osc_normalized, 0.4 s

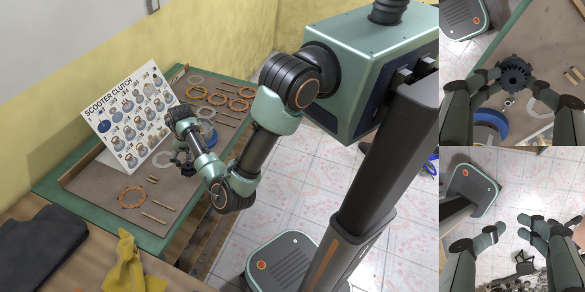R 286 -276 158, 1 -1 -100, 64 -77 1, 16, tips 0 -17 146, 12 16 147, -12 16 147. L 395 341 95, 0 -2 -100, 38 92 -2, 33, tips 0 28 145, 12 -22 146, -12 -22 146. Base. Camera -291 647 940, 59 -38 -71, -55 -83 -1

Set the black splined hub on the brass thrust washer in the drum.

[0.000, -0.002, 0.000, 0.000, 0.000, 0.000, 0.75, 0.000, 0.000, 0.000, 0.000, 0.000, 0.000, 0.000, 0.000, 0.000, 0.322, -0.290, 0.237, 0.000, 0.002, 0.185, 0.71, 0.000, 0.000, 0.000, 0.000, 0.000, 0.000, 0.000, 0.000, 0.000, 0.000, 0.000, 0.000]
